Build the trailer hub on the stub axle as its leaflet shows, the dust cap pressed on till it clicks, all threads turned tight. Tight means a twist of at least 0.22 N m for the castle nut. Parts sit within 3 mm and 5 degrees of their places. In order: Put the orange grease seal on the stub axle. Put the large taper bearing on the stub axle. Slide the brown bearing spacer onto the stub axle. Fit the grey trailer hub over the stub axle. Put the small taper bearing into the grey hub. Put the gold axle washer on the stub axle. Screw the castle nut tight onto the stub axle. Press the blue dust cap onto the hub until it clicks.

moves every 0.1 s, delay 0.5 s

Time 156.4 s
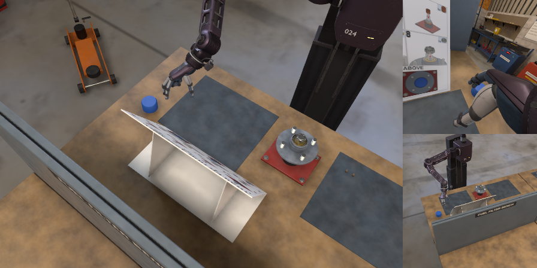C557 R480720432497592461400494493072t512497605i520582606m506581606r491534555l482533550e522653510

R483503509498509499500
R493501504
R498500501500502500500
hold
hold
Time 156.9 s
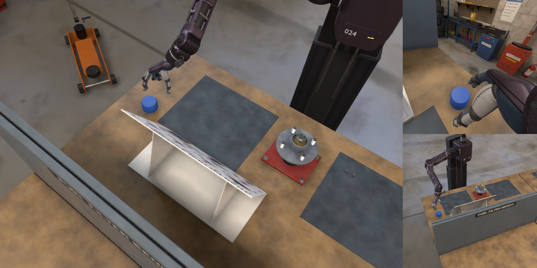C557 R460724442490589456403501524072t512497605i520582606m506581606r491534555l482533550e521653506

hold
hold
hold
hold
hold
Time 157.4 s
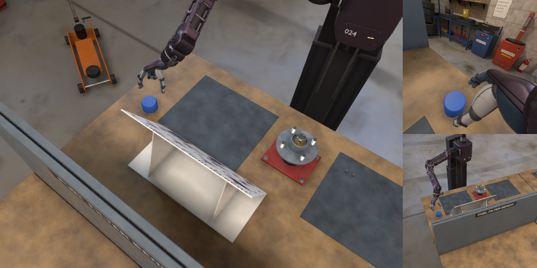C557 R457725444488589456405502530072t512497605i520582606m506581606r491534555l482533550e521654504

hold
hold
R501499499
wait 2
R499505495
R496512491
R493518487
R493521487
R495520490
R497518494
R499515497
R501513499
R502509500
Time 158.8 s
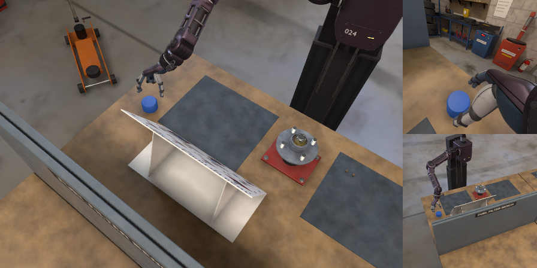C557 R455728441488589456405502530072t512497605i520582606m506581606r491534555l482533550e520655499

hold
hold
hold
Rt501504500i500496500m500496500
hold
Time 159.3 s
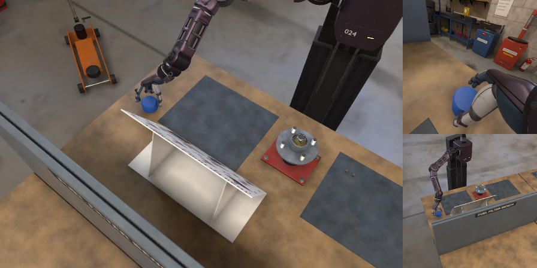C557 R453737437488589456405502530072t512497605i520582606m506581606r491534555l482533550e519660491

Rt500504500m500496500
R501499500t500504500i500497500m500495500
Rt500504500i500497500
Rt500504500i500496500m500495500
Rt500504500i500497500m500495500
Rt500504500i500497500m500495500
